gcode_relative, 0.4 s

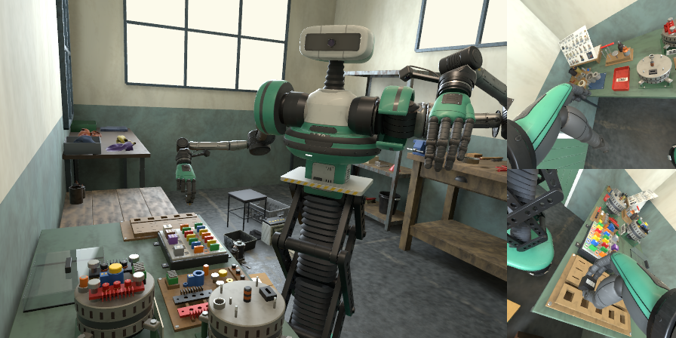R 88 -526 106, 2 2 -100, 65 76 3, 22, tips 15 28 124, 23 65 125, 5 65 125, -9 40 57, -21 41 52. L 379 330 440, 0 0 -100, -100 0 0, 96, tips 15 12 123, 21 -106 124, 4 -106 125, -13 -107 122, -28 -104 102. Base. Camera 1162 345 554, -86 -46 -22, -49 87 6

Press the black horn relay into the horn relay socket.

T1 G91 G1 X51.9 Y33.1 Z1.3 A-0.3 B-0.2 C-16.0 S6.6
T1 M100 (thumb) -1.0 -0.3 -0.1
T1 M100 (ring) -1.0 0.7 -0.3
